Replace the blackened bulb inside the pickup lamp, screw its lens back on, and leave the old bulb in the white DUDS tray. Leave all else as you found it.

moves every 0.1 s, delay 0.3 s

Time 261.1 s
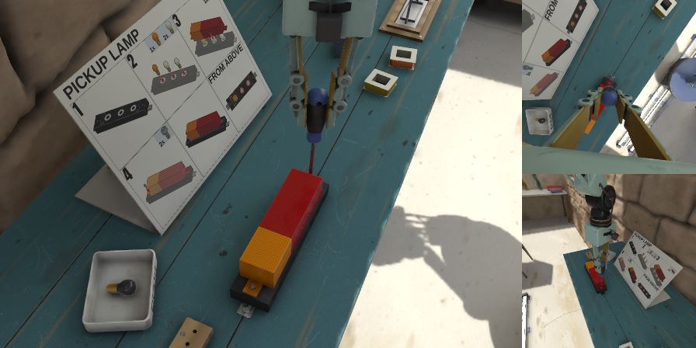C547 R524648421500600500599500490032e616490422

R500502500500530500500
R500502500500520500500
hold
hold
hold
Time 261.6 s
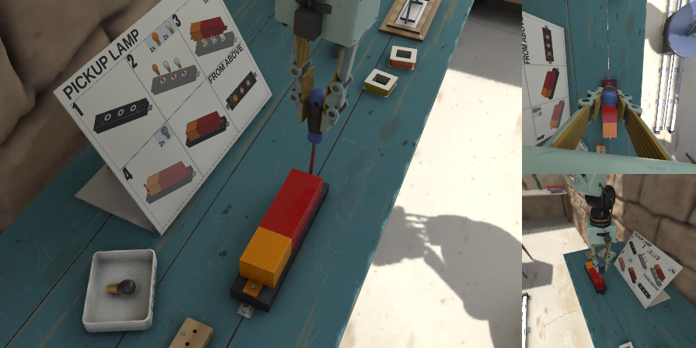C547 R524648420500600500580500440032e616490422

R499502500500501500500
R500500500500499500500
R500491500
R500479500500499501500
R498466497500495500500
R497462493500490499500
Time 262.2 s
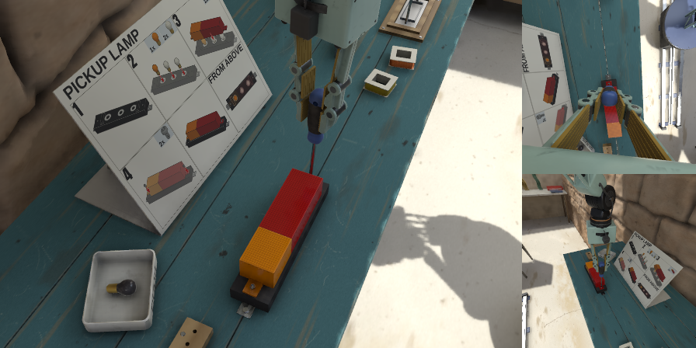C547 R524648420500600500577500436032e616490422

R494458487500482499500
R491456481500476499500
R487460473500472500500
R483470466500471499500
R480482457500470499500
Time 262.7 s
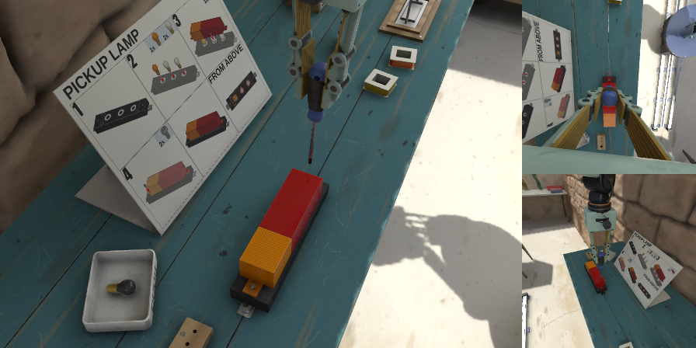C547 R523632418500600500585500448032e622482420

R477491451500471500500
R476497448500471501500
R476498448499471501500
R477504451499470501500
R479512455499470501500
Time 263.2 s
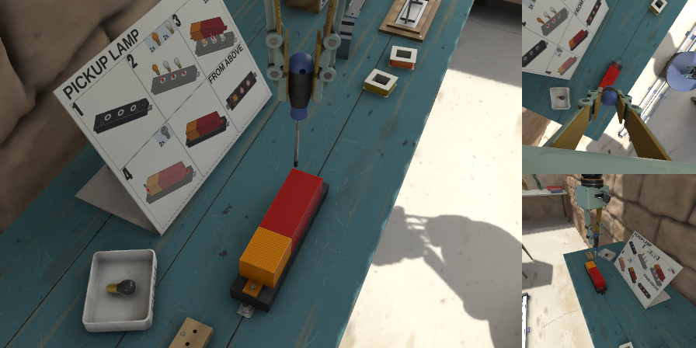C547 R513617398501600501600499499032e620485410

R482526462498471501500
R485537470498472501500
R489542478498475502500
R492537484499480502500
R496529492499488502500
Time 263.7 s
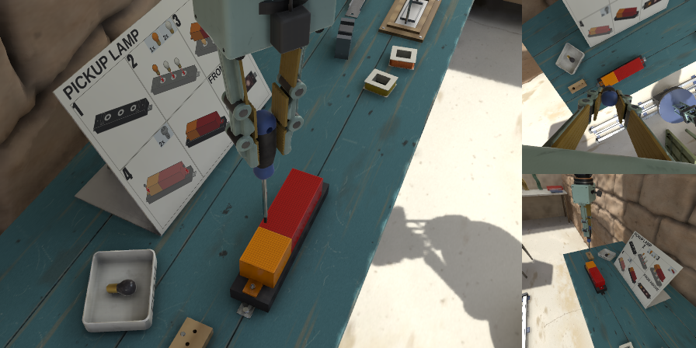C547 R502621374502600501586498552032e611501396

R499521497499493501500
R500511500499482501500
R500502500500467501500
R500500500500461500500
R500500500500460500500
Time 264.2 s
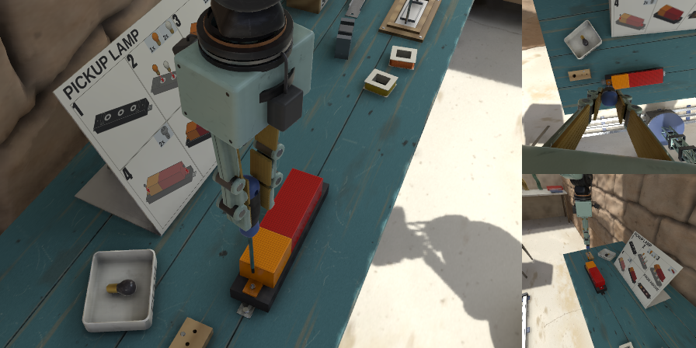C547 R498639366501600500565499576032e606513391

R500500500500459500500
R500499500500459500500
R500500500500459500500
R500501500500460500500
R500500500500459500500
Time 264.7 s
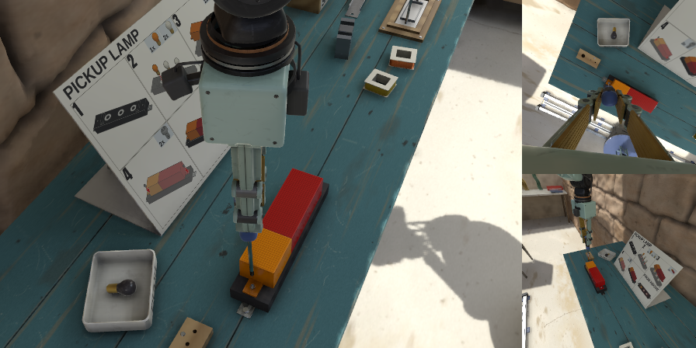C547 R498639366500600500501500600032e606512391

R500499500500459500500
R500499500500460500500
R500500500500459500500
R500500500500459500500
R500500500500459500500
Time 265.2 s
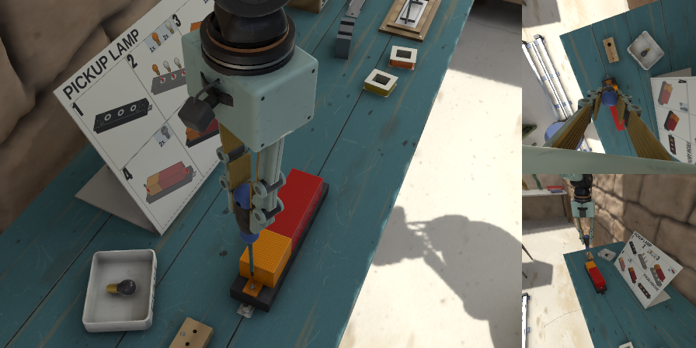C547 R498639366500600500431500572032e606513391

R500499500500460500500
R500499500500459501500
R500500500500459501500
R501500500500460500500
R500500500500473500500
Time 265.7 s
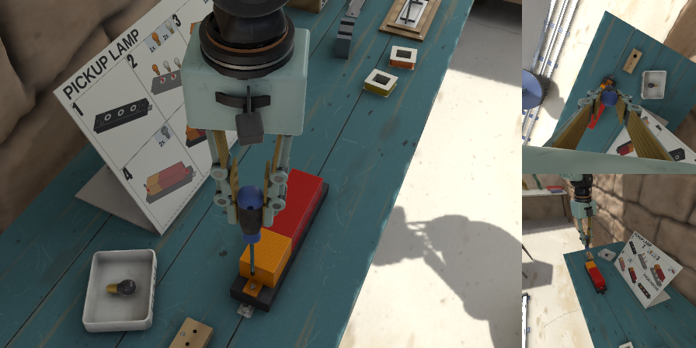C547 R498639366500600500400500504032e605513391

R500500500
R500499500500499500500
hold
R500501500500499500500
R501507500
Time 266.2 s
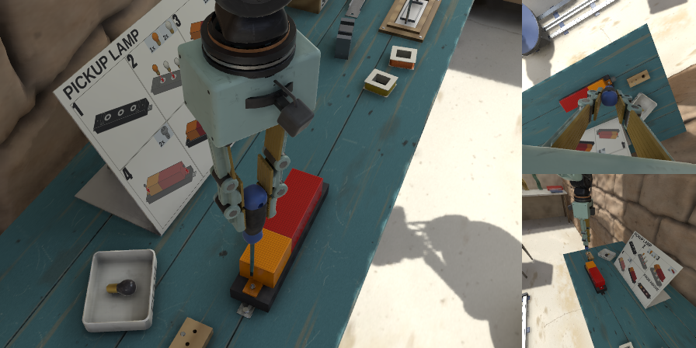C547 R498639366500600500413500451032e606512391

R501514500
R501517500
R500514500
R500510500
R500508500500501500500
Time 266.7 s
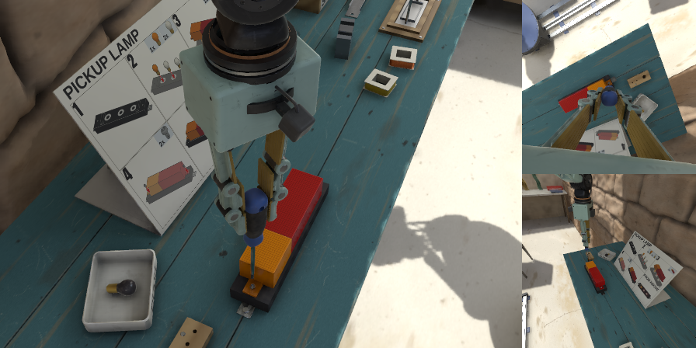C547 R498642366500600500413500450032e605513391

R500505500500514500500
R500503500500530500500
R500503500500539500500
R500503500500541500500
R500503500500541500500
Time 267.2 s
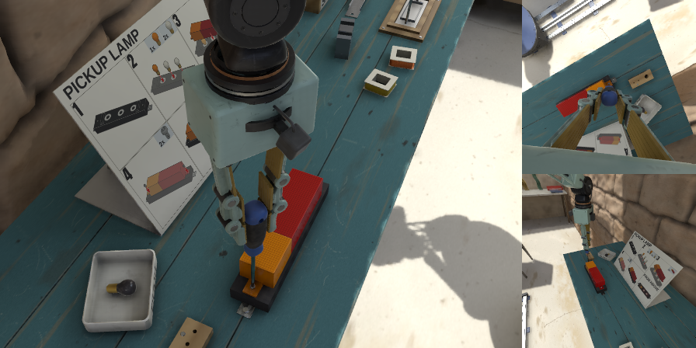C547 R498647366500600500410500457032e604516391

R500503500500541500500
R500503500500541500500
R500503500500541500500
R500502501500541500500
R500502501500541500500
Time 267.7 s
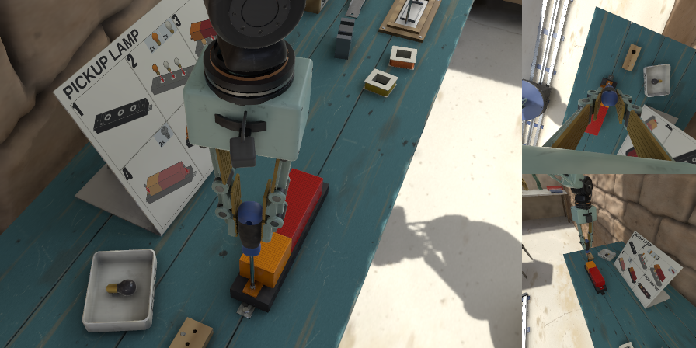C547 R498647366500600500405500530032e604516391

R500502501500541500500
R500502500500542500500
R500502500500542500500
R500502500500541500500
R500502501500541500500
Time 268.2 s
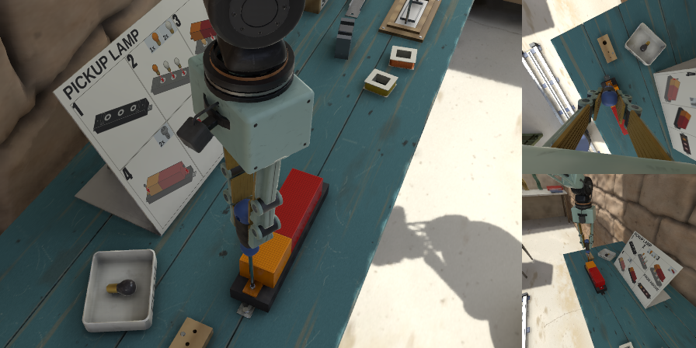C547 R498647366500600500452500588032e604516391

R500502501500541500500
R501502501500541500500
R501502500500541500500
R500502500500541500500
R500502500500541499500
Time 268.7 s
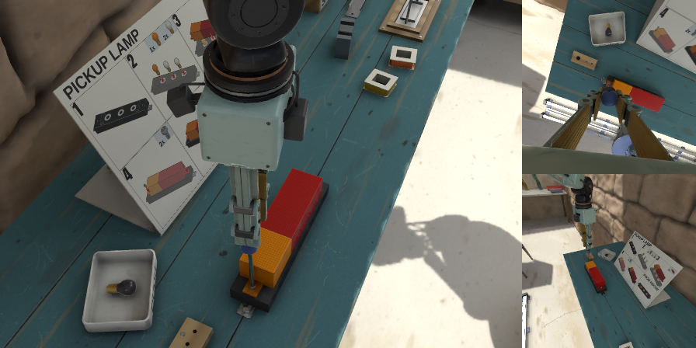C547 R498647366500600500527500596032e604516391

R500502500500541499500
R501502501500541500500
R501502500500541500500
R500502500500541500500
R500502500500541500500
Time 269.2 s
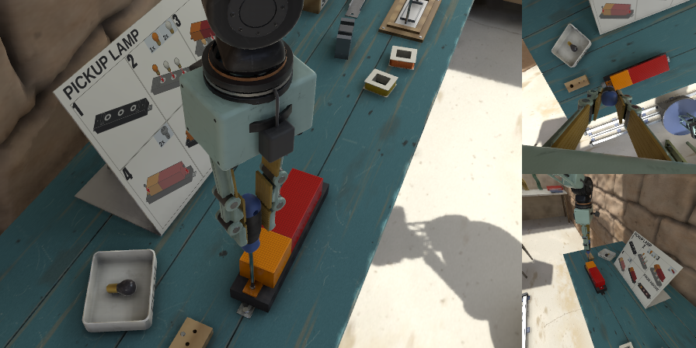C547 R498647366500600500586500551032e604516391

R501502500500541500500
R501502500500541500500
R500502500500542500500
R500502500500542500500
R500502500500541500500
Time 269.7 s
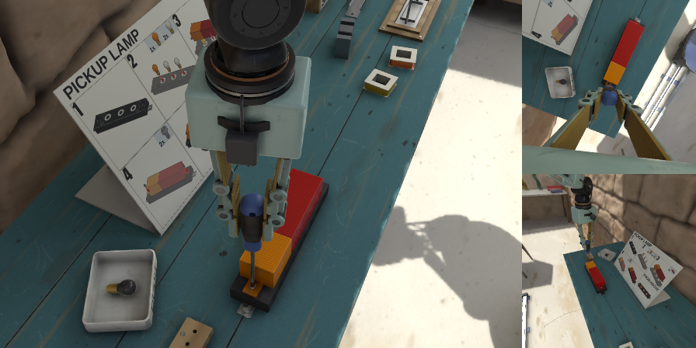C547 R499647366500600500597500477032e604516391

R500502500500540500500
R500502500500530500500
R500502501500514500500
hold
hold
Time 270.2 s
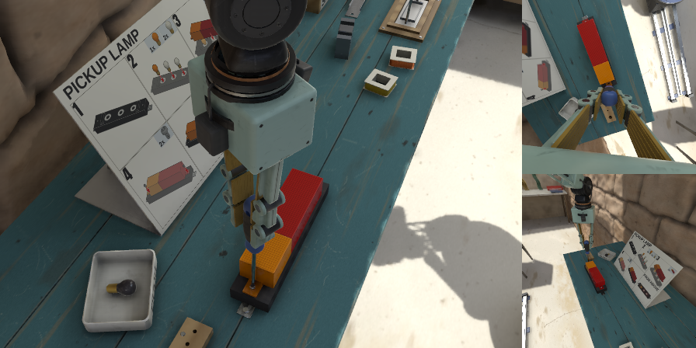C547 R499647366500600500553500415032e604516391

R500502500
R500499500
R500497500500497500500
R500496500500483500500
R500497500500468500500
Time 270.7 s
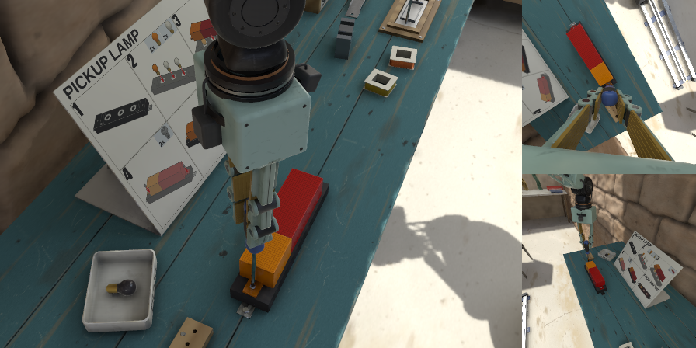C547 R499647366500600500543500410032e604516391

R500499500500461500500
R500500500500460500500
R500499500500460500500
R500499501500460500500
R500500501500460500500
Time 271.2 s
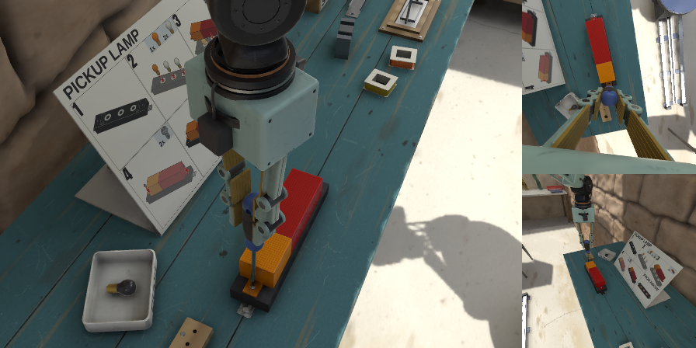C547 R499646366500600500575500433032e604515391

R500500500500460500500
R500500500500459500500
R500500500500460500500
R499500500500460500500
R499500500500460500500
